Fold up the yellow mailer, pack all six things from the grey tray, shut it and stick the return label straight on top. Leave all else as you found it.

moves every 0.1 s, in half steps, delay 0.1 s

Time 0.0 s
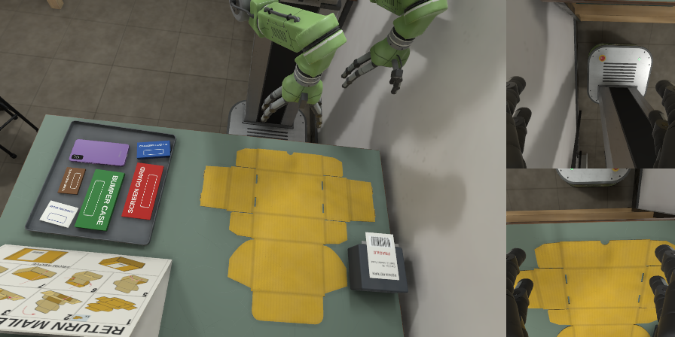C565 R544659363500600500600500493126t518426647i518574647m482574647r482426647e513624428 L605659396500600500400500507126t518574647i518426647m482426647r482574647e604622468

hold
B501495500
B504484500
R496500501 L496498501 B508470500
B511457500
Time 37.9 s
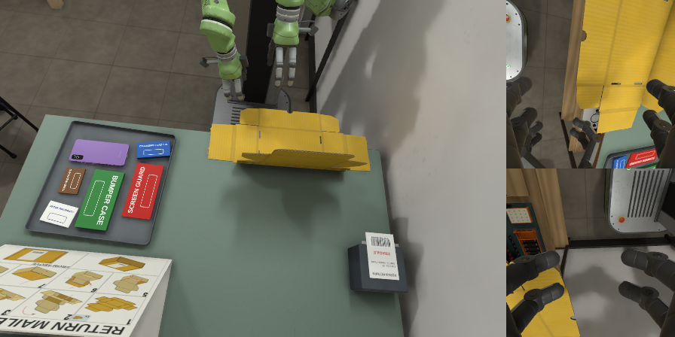C565 R509692410526597500507498600057t519464637i518537637m482537637r482464636e484650484 L540665403502594465513465407112t518563647i518435647m482435647r482565647e584649470

L561512430505446521500i500512500m500512500r500489500e487504477
L561512430504444519500t500495500i500512500m500512500r500489500e488502472
L559514431504444519500t500494500i500512500m500512500r500489500e490500463
L553518432504444519500t500493500i500512500m500512500r500489500e492504457
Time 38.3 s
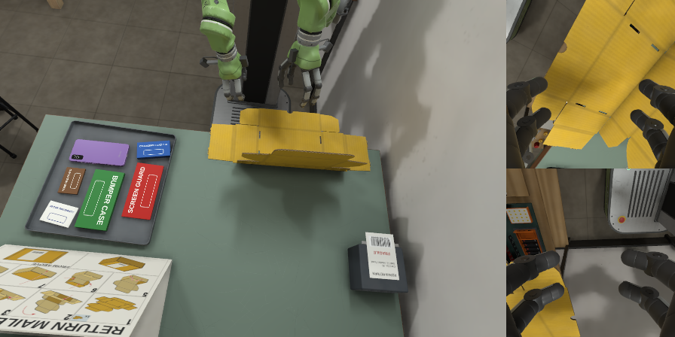C565 R509692410526597500507498600057t519464637i518537637m482537637r482464636e484650484 L553668388501595470553474419090t518556647i518450647m482450647r482552647e581650465

R504500499498500501500e500500500 L549522433505444518500t500492500i500505500m500505500r500490500e493512447
R519500492492500506500 L538532435506444515500t500491500i500505500m500505500r500495500
R536500485483502511500 L528542438507444514500t500491500r500496500
R548500482477502516500 L520548440509444513500t500500499i500505500m500505500r500495500
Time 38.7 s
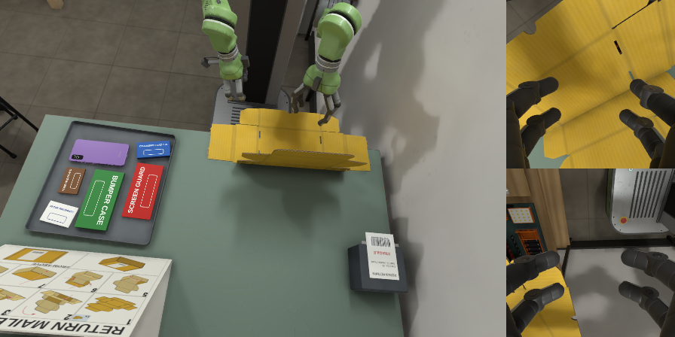C565 R511692408523597496508502600057t519464637i518537637m482537637r482464636e483652484 L564675372499597476587489452068t518544647i518460647m482460647r482540647e579653451

R553500478474502518500 L517550443510444510500t500488499i500522496m500522496r500477496
R555502477474500518500 L512556446511450509500t500496500i500499500m500499500r500500499
R556502479474502518500 L508560448514460507500r500506500
R556504479474502518500 L505558458514476503500i500489501m500489501
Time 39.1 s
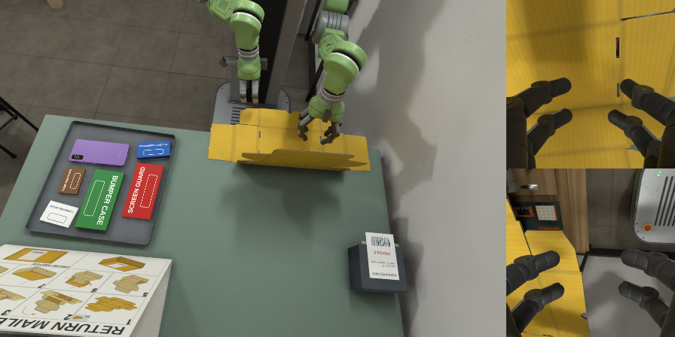C565 R522693403510597478507521597057t519464637i518537637m482537637r482464636e482656481 L568687360499599485599499488051t518536647i518469646m482469646r482530645e578656438

R555510477475502517500 L500550471512490499500
R553528478480500514500 L496538483509498499500i500499500m500499500
R550544481486500507500 L496528491504502499500
R537546487 L498526494503502501500
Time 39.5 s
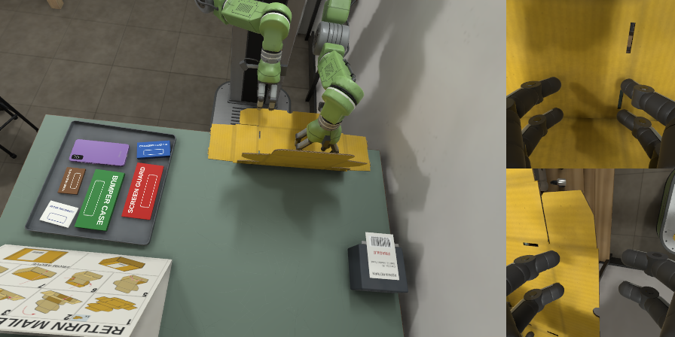C565 R532695398499593464505536593057t519464637i518537637m482537637r482464636e485658477 L568696354500600493600500496060t518538647i518462646m482462646r482538646e578656432

R525540490 L498524497
R511524495 L499520498
hold
L500520500500500500500
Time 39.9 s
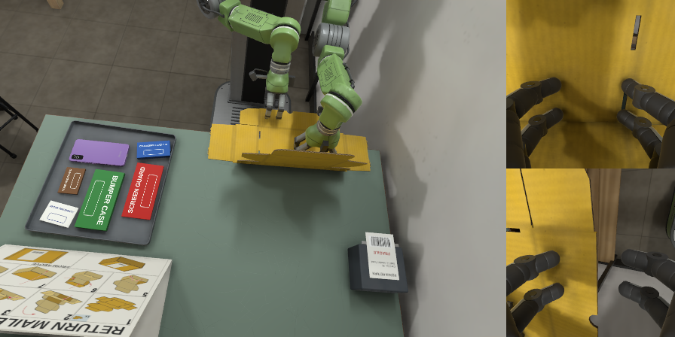C565 R538703396498592461505540592057t519464637i518537637m482537637r482464636e487661474 L568698353500600495600500495060t519539646i518463646m482462646r482538646e578656430

hold
Li500499502
Li500498502
R502500496 Lt499499501
R501500494 Li500498502
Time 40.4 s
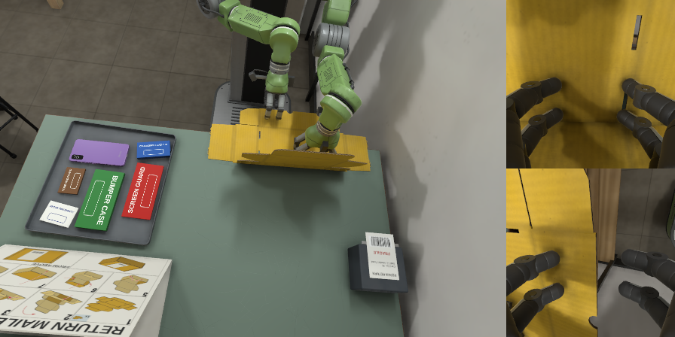C565 R538703396498592461505539592057t519464637i518537637m482537637r482464636e487661474 L568698353500600495600500495060t519539646i518463646m482462646r482538646e578656429

Lt499498501
Li500497502
hold
Lt498498500i500497502
R499500488
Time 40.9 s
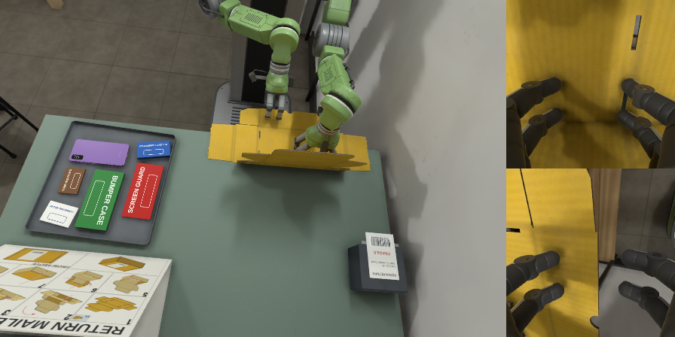C565 R538703395498592461505539592057t519464637i518537637m482537637r482464636e487661474 L568698353500600495600500495060t519538647i518463646m482462646r482538646e578655429

R499500474
R499500462 Li500496502
R496500459 Li500496503
R497490463
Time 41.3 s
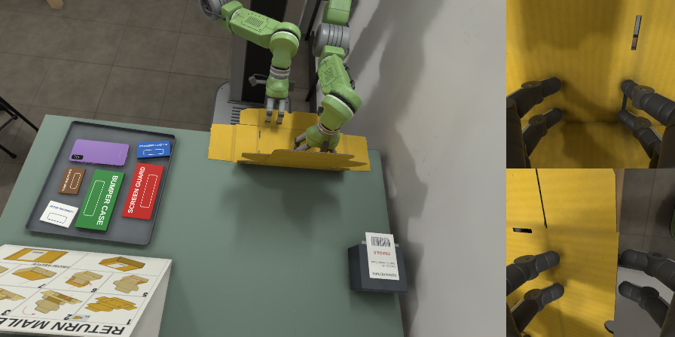C565 R538703390498592461505539592057t519464637i518537637m482537637r482464636e489661472 L568698353499600495600501495059t518538646i518463646m482462646r482538646e578656429

R498474475
R499460481501500502500
R499450481503500501500i500499500 Lt500498501i500495502
R498446472504500499500
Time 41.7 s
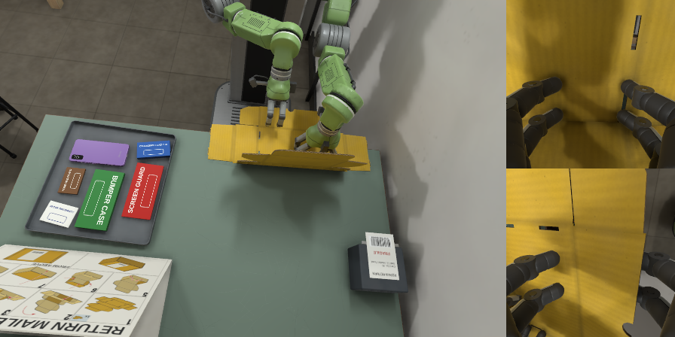C565 R538697385498592461504539592059t519464637i518539637m482538637r482464636e492659468 L568698353498600495600501495059t518538646i518463647m482462646r482538646e578656429

R500448464506500498500m500497499 Lt500499501
R498458455507500500500i500496499
R498470448507500500500i500495499m500495498 Li500495501
R499484442507502500500
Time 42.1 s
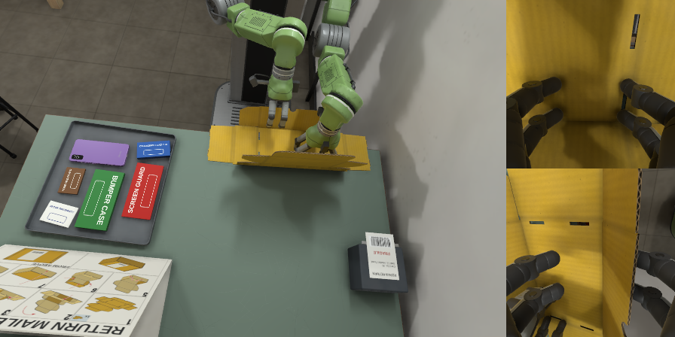C565 R537688377498594466504534594059t519464637i518539637m482540637r482464636e498654458 L568698353499600495600501496059t518537647i518462647m482462646r482538646e578655429

R498498441509502499500i500494499m500494499
R498510443506500498500m500494499
R497520449503500498500 Lt500500499
R497522463m500495500 Li500495501
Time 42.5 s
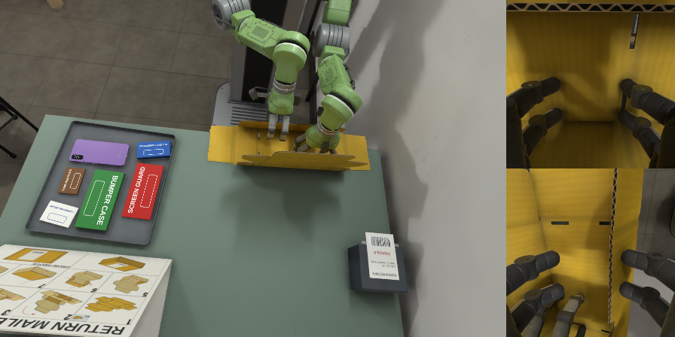C565 R537688367498596470504530595056t519464637i518536636m482537636r482464636e501651450 L568698353499600495600500496059t518537647i518462647m482462646r482538646e578655429

R498512479 Lt500501499
Ri500498501 Lt499501500
R499502498 Lt499501501
Rm500496500
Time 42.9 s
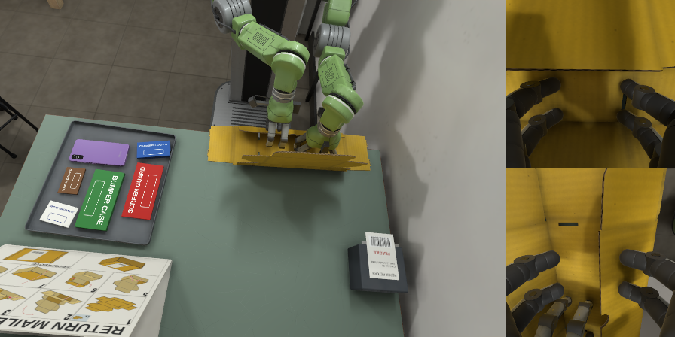C565 R537690363499596471505529595055t519464637i518535636m482536636r482464636e502651446 L568698353499600495600501496059t518537646i518462646m482462646r482538646e578656429

hold
Ri500499500 Lt500502501
Ri500500501m500498500
Li500495502
Rm500498501 Lt499502501
Ri500501500
Ri500501500m500499500 Lt499503501
Rm500499500 Li500495502
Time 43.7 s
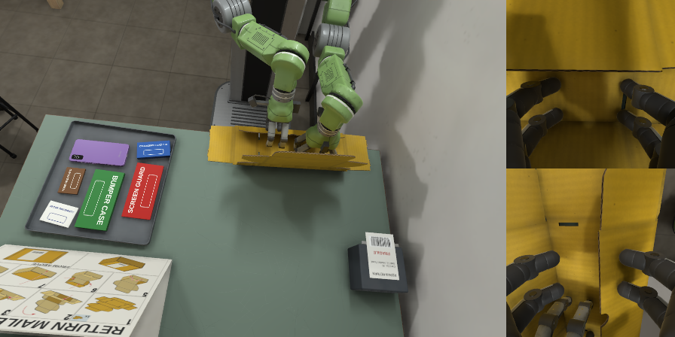C565 R537690363499596471505529595056t519464637i518536637m482535636r482464636e502651446 L568698353499600495600501496059t518537646i518462646m482462646r482538646e578656429

Ri500501500
R500504500501500502500m500499501
Rm500500501
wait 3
Li500494502
Rm500501501 Lt500503501
hold
hold
Lt499504501
hold
Rm500502500
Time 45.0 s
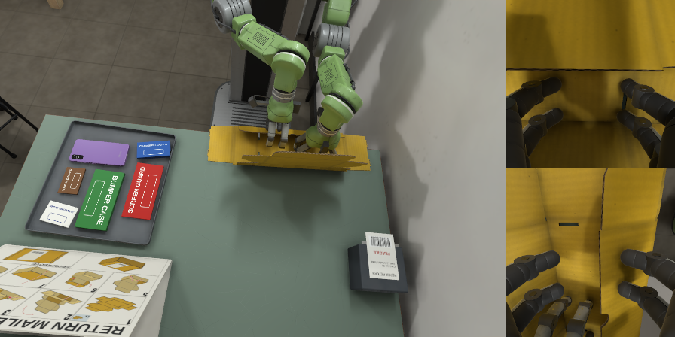C565 R537690363499596471505529596056t519464637i518536637m482536637r482464636e502651446 L568698353499600495600501495059t519538647i518463647m482462646r482538646e578655429

Li500493502
hold
hold
hold
Rm500500501
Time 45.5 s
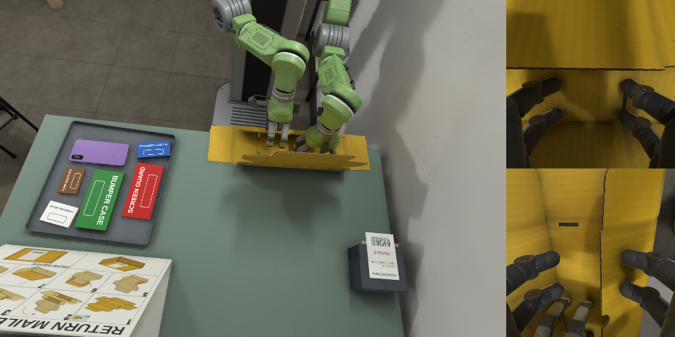C565 R537690363499596471505529596057t519464637i518536637m482537637r482464636e502651446 L568698353499600495600501496059t518538647i518462647m482462646r482538646e578655429

Li500492501
hold
hold
Rm500499500
Lt500505500
hold
hold
Rm500498500
hold
Li500491502
hold
Lt499505501
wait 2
R501494516
R502484535497500499500m500497500
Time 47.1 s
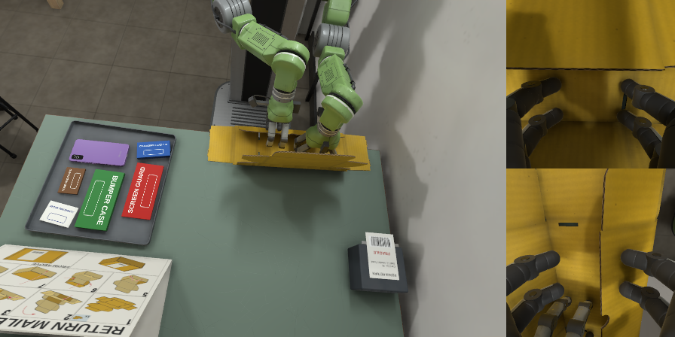C565 R537690363499596471505529596057t519464637i518536637m482537637r482464636e502651446 L568698353499600495600501496059t518538646i518462646m482462646r482538646e578656429

R503484547494500502500m500498501
R500484550494500502500
R494470545500500500500
R485454539509500499500m500500499 Li500490501
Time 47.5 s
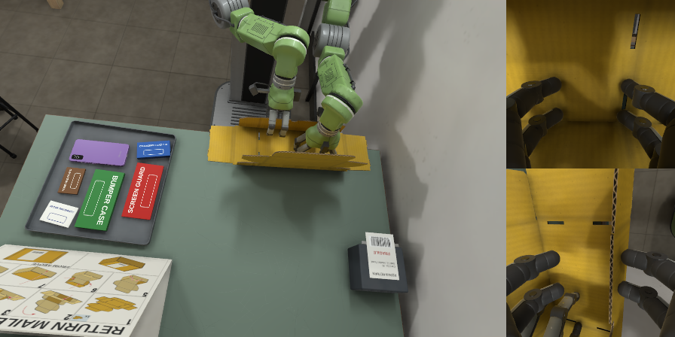C565 R537686373498595468504532594057t519464637i518537637m482535637r482464636e499652455 L568698353499600495600501496059t518538646i518462646m482462646r482538646e578656429

R469452547517500500500m500501499
R453464563522500500500
R445480576523500499500
R443496583526500499500m500501500
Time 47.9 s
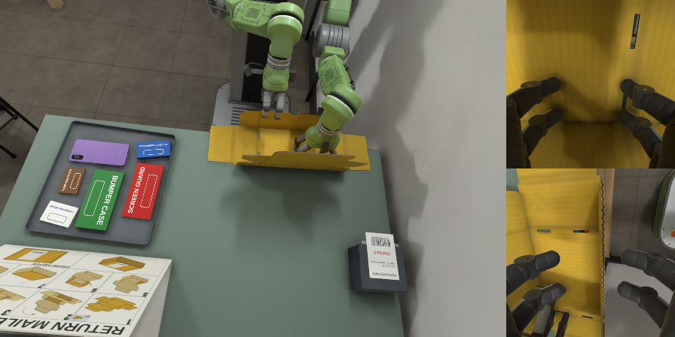C565 R529677385499598478505522597057t519464637i518537637m482536636r482464636e493646461 L568698353499600495600501496059t518538646i518462646m482462646r482538646e578655429

R444504584526500499500e466484552 Lt499506501i500490502
R447504582524500500500e472490551
R454504570520500501500e475492546
R465504555517500500500
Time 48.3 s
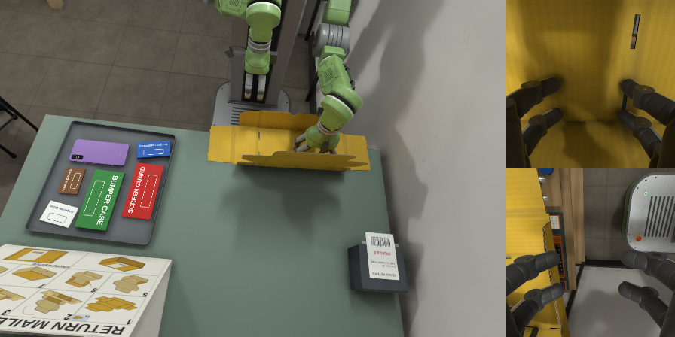C565 R519677401500600492505508600057t519464637i518537637m482536636r482464636e488644470 L568698353499600495600501496059t518538646i518462646m482462646r482538646e578655429

R480504531
Li500489502
hold
hold
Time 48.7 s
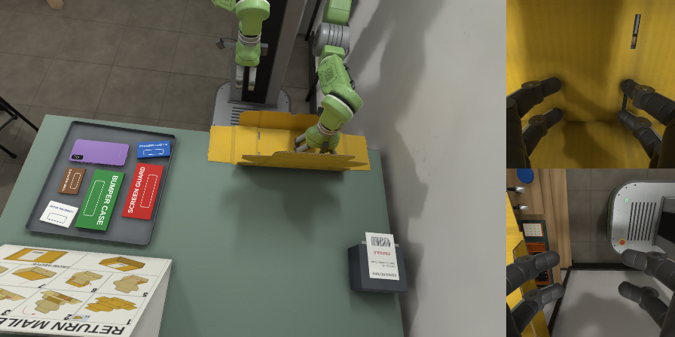C565 R514678409500600499505501600057t519464637i518537637m482536636r482464636e485642475 L568698353499600495600501496059t518538646i518463646m482462646r482538646e578655429

Rt500498501i500502501m500502502r500498502
Rt500489506i500510506m500510507r500490507
Rt500479509i500523510m500523510r500476510 Lt500506501
Rt500471508i500529508m500529508r500471508 Li500488501
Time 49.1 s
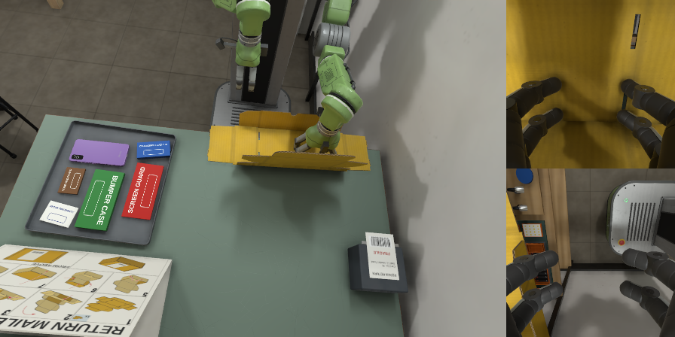C565 R514678409500600500505500600064t519460640i518540639m482540639r482460639e485642475 L568698353499600495600501496059t518538646i518463647m482462646r482538646e578655429

Rt500476503i500524503m500524503r500476503
Rt500486500i500514500m500514500r500486500
Rt500494499
hold
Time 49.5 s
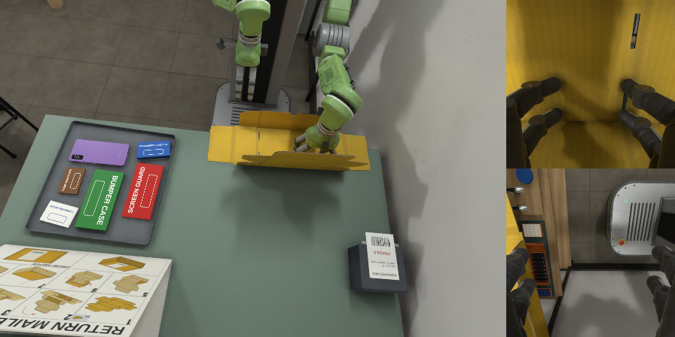C565 R514678409500600500505500600126t519428647i518572647m482572647r482428647e485642475 L568698353499600495600501495059t519538647i518462646m482462646r482538646e578655429

hold
Lt499505501
R498512494t500509500i500494500m500494500r500506500 Li500487501
R495532486500498500500t500513500i500489500m500489500r500511500
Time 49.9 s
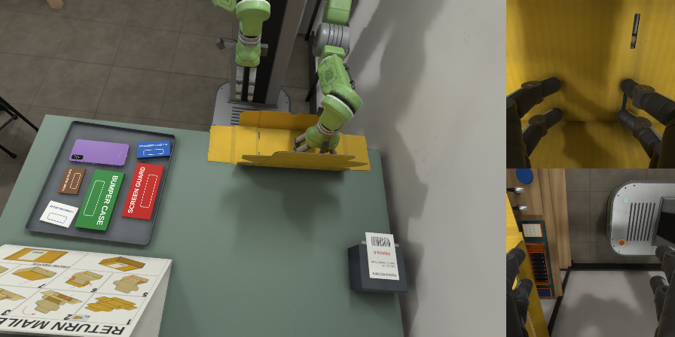C565 R514678409500600500505500600126t519426646i518574647m482574647r482426647e485642475 L568698353499600495600501495059t519538647i518462646m482462646r482538646e578655429

R495558482t500511500i500489500m500489500r500511500 Li500488502
R497584485500498500500t500506500r500507500e500546500 Li500488502
R493584476t500505502i500488502m500488502r500512502
R485558452t500495500i500499500m500499500r500500499
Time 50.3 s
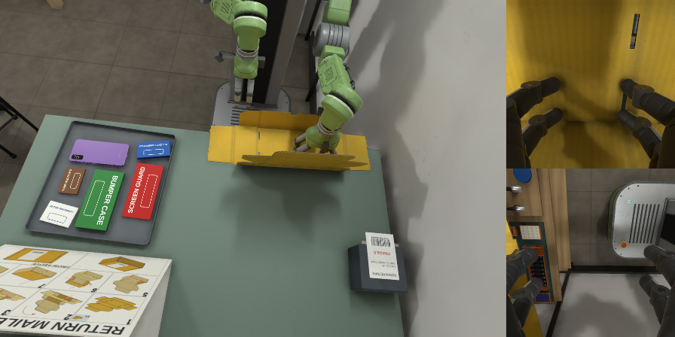C565 R513689406500600500504500600106t519440647i518562647m482562647r482438647e486650474 L568698353499600495600501496059t518537647i518462646m482462646r482538646e578655429

R482530435t500499499i500499499m500499499r500501499
R488512433t500501499
R502502436t500507501i500491501m500491501r500509501
R516498438t500521500i500469499m500470499r500530499
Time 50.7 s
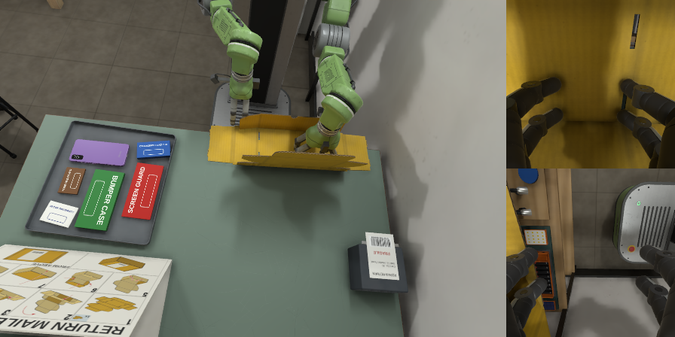C565 R510698393500600501503499600101t519440647i518558647m482558647r482444647e489654462 L568698353499600495600501496059t518537647i518462647m482462646r482538646e578656429

R531498445t500500499i500502499m500502499r500496499 Li500487501
R544500455t500494499i500511499m500511499r500486499
R554500468i500517499r500477498
R561500483r500485497
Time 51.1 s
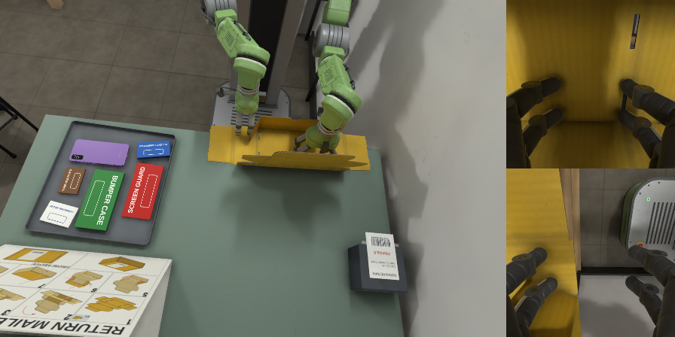C565 R516698383500600500503500600090t519445647i518551647m482551647r482449648e492652454 L568698353499600495600501496059t518538647i518462647m482462646r482538646e578656429

R560500500
R559500516
R552500527r500499500
R544500536r500501500
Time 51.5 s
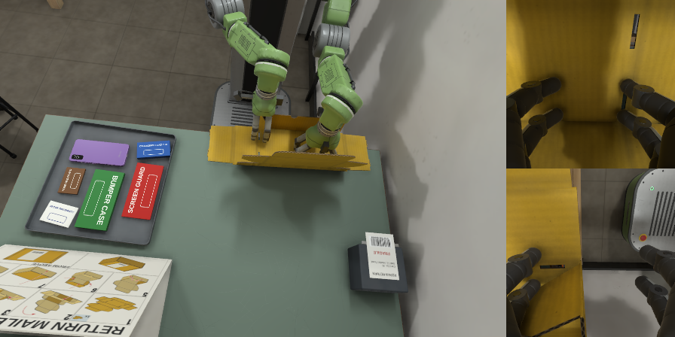C565 R529698383500600500504500600099t519442647i518557647m482557647r482435645e497651451 L568698353499600495600501496059t518537647i518462647m482462646r482538646e578656429

R529500531r500503501 Lt500506500
R513500515r500505501
R502500503r500506501
Rr500506501
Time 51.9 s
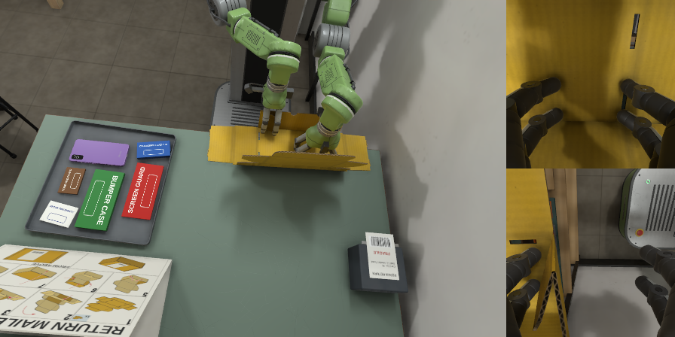C565 R535698389500600499504501600099t519442647i518558646m482558647r482437646e498651454 L568698353499600495600501495060t519538646i518462646m482462646r482538646e578656429

Rr500506501
Rr500506501
R500502500
Rr500504501
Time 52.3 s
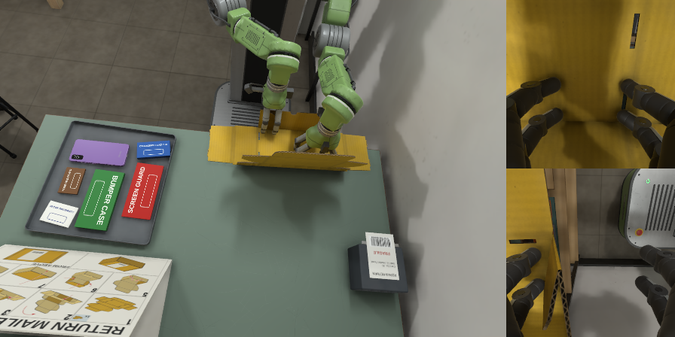C565 R535698389500600500503500600099t519442647i518558646m482558647r482441646e498651454 L568698353499600495600501495060t519537646i518462646m482462646r482538646e578656429

hold
R498500501 Lt499505501
hold
hold
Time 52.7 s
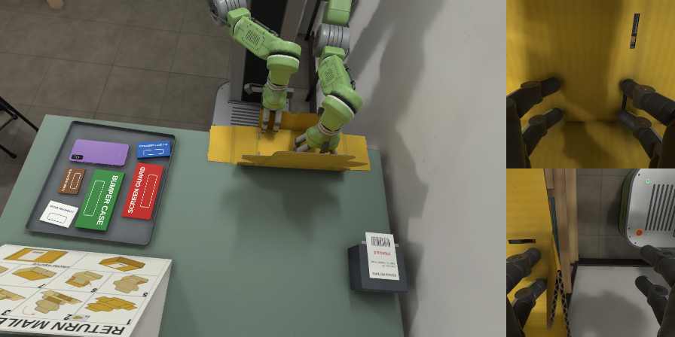C565 R535698389500600500503500600099t519442647i518558646m482558647r482443647e498651454 L568698353499600495600501495060t519537646i518462646m482462646r482538646e578656429

R481502486t500497500i500503500m500503500r500499500
R460502474t500491500i500509500m500509500r500492500 Lt499506502i500487502
R444500475500502500500t500487500i500514500m500514500r500484500
R436500481t500488500i500513500m500513500r500484500
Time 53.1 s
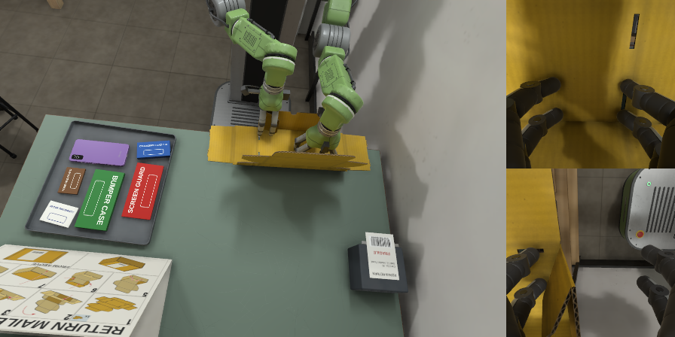C565 R531698386500600500503500600107t519438647i518561647m482561647r482440647e497651453 L568698353499600495600501496059t518537646i518462646m482462646r482538646e578656429

R424498484500500493500r500492500 Lt499506501
R416494483499500481500m500502500
R413494472498500472500r500501500
R420496460497500468500
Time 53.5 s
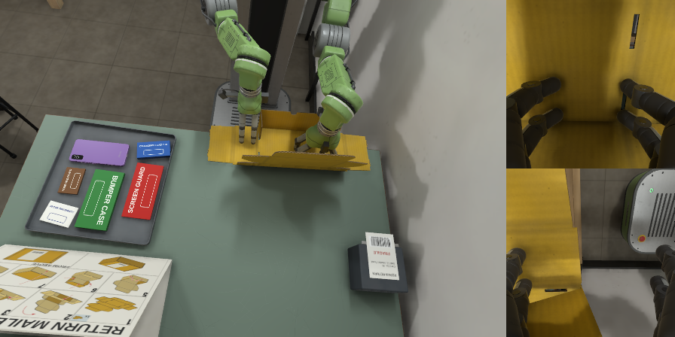C565 R515697382507600500504500600126t519426647i518574646m482574647r482425647e491652454 L568698353499600495600501496059t518537647i518462647m482462646r482538646e578655429

R435498443499500467500
R450498430499500470500 Lt499506500
R469496419499502481500
R486496415497502492500
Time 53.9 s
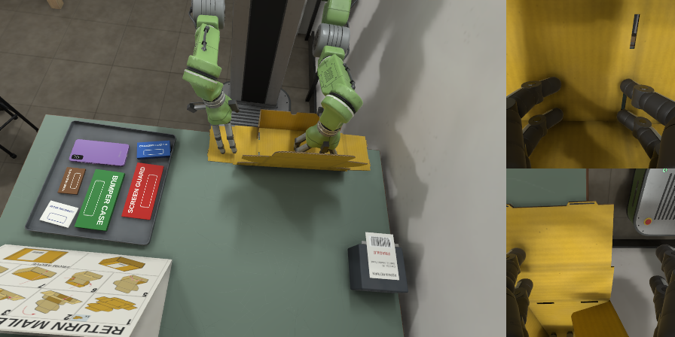C565 R501696369533594499504499600126t519426647i518574647m482574647r482426647e483651442 L568698353499600495600501496059t518538647i518462647m482462646r482538646e578656429

R499496413 Li500486501
R509498421
R535500452
R558504492
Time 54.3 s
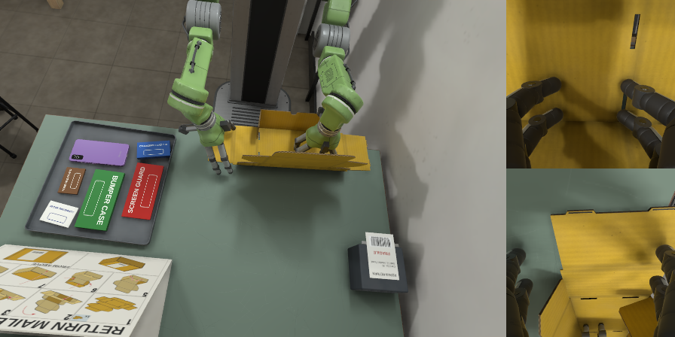C565 R500696353535594499504500600126t519426647i518574647m482574647r482426647e482647430 L568698353499600495600501496059t518538646i518462647m482462646r482538646e578656429

R546504539 Lt500505501
R521502570
R509502576501500502500
R511504570502500503500 Li500486501
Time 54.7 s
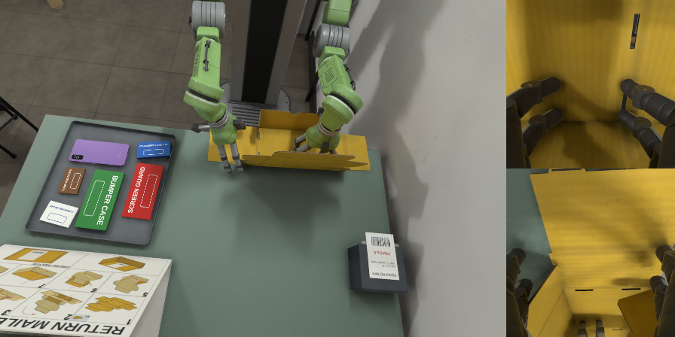C565 R508696359534594497505501600126t519426647i518574647m482574647r482425646e485649436 L568698353499600495600501495059t518537646i518462646m482462646r482538646e578656429

R523504559503500512500r500502501
R537504550503498522500
R549506539503498529500
R558506528503500532500r500503501
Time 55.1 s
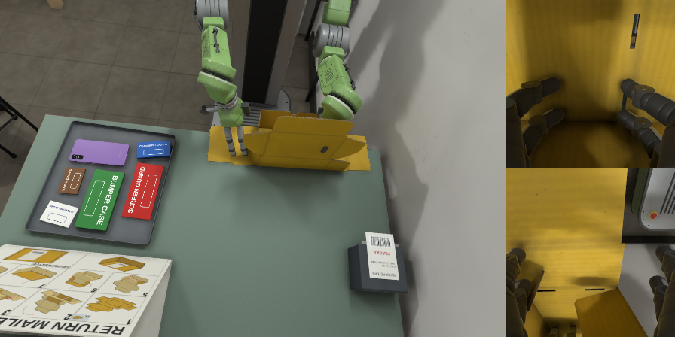C565 R512696372525597498505501600126t519426647i518574647m482574647r482425646e488652448 L568698353499600495600501495060t519537646i518462646m482462646r482538646e578656429

R563506510504500531500
R565504497504498527500
R561502480502498518500
R554502468 Lt499506501
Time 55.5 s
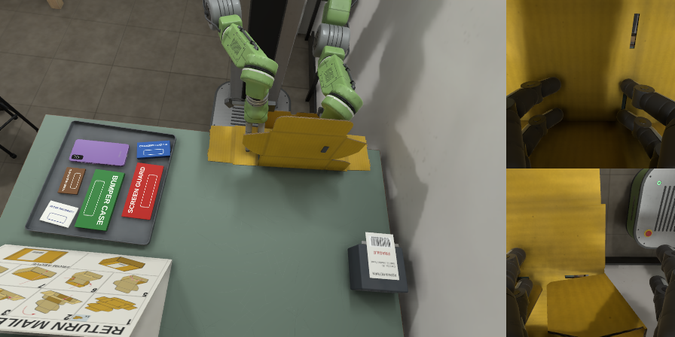C565 R526698375502600500504500600126t519426647i518574647m482574647r482427647e498649444 L568698353499600495600501495060t519537646i518462646m482462646r482538646e578656429

R542500459
R531500457500500500500
R517500472
R507500488m500499500r500498499
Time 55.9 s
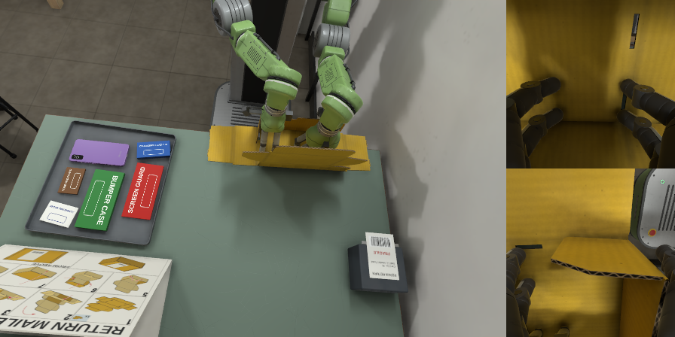C565 R534698367499600501504499600126t519426647i518574647m482575646r482429648e503645436 L568698353499600495600501496060t518538646i518461646m482462646r482538646e578656429

hold
R500502500r500497499
R490502514m500498501
R479502529i500499501m500498501r500496499 Li500488501
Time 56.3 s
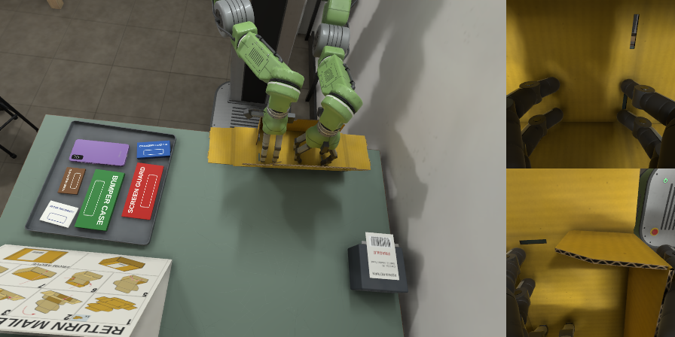C565 R534698367500600500504500600126t519426647i518575646m482575646r482428647e503646436 L568698353499600495600501496061t518538647i518461646m482462646r482538646e578656429

R461502539501500497500r500497499
R448500538499500496500i500499500r500498499
R435498529498500494500m500501500 Lt499505501i500489502
R430494518498500494500r500501500
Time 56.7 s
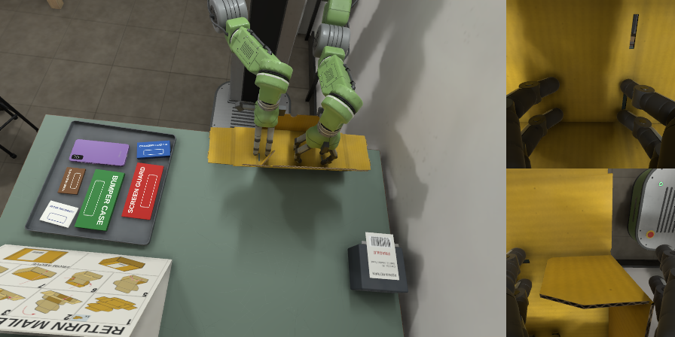C565 R527698374502600499504501600126t519426647i518574647m482573647r482425646e498649444 L568698353499600495600501496061t518537646i518460646m482462646r482538646e578656429

R429490512495500496500 Li500490502
R435488508493500500500i500501500
R460492505496500501500
R486496500 Lt500505500
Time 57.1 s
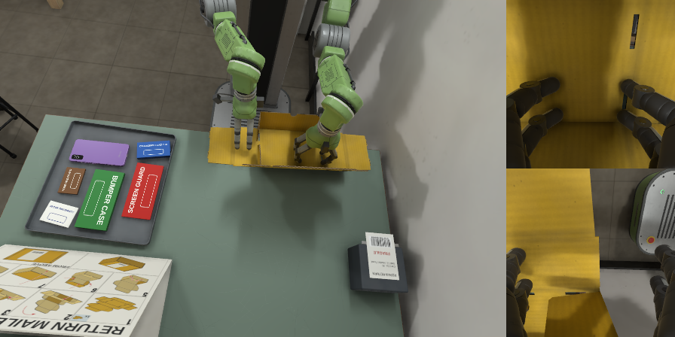C565 R513696376505600495504505600126t519426647i518574647m482574647r482426646e491651452 L568698353499600495600501496061t518538647i518461647m482462646r482538646e578656429

hold
Re501508497 Le500508510
Li500490501
Lt500504501
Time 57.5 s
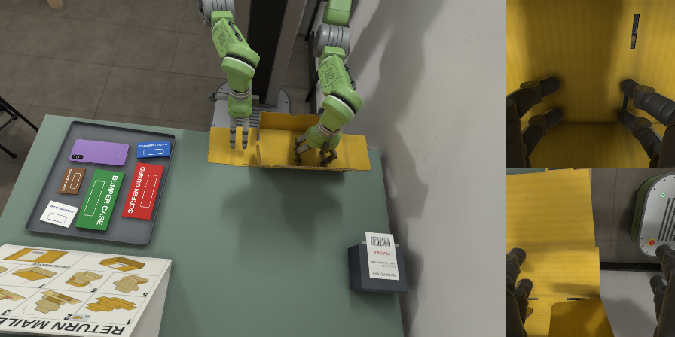C565 R511695376505600495504505600126t519426647i518574647m482574647r482426646e490652452 L568698353498600495600501495061t518538646i518461647m482462646r482538646e578655429

R497500499t500503500i500497500m500497500r500503500
R481494496497502502500t500508500i500491500m500491500r500509500
R462488494492502506500t500511499i500489499m500489499r500512500 Li500491501
R451484492488502508500t500510499i500490499m500490499r500512500 Lt499504501i500491502
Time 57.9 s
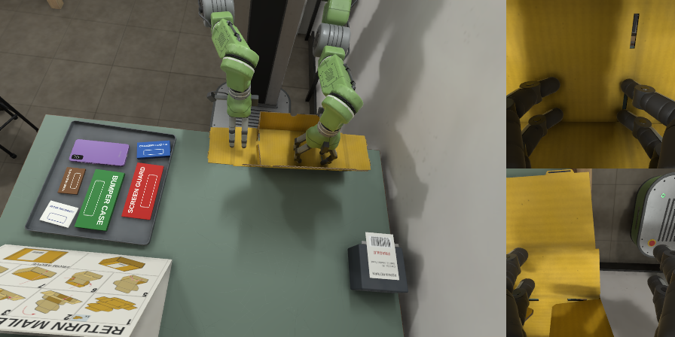C565 R509695376504600494505506600123t519430647i518570647m482570647r482430647e490653452 L568698353499600495600501495061t519538646i518461646m482462646r482538646e578655429

R447482493486504507500t500508500i500489500m500489500r500512500 Li500492502
R451480492483510507500t500506500i500488500m500488500r500512500
R456478492480516509500t500505500i500488500m500488500r500512500
R460476491477520509500t500506500i500488500m500489500r500512500
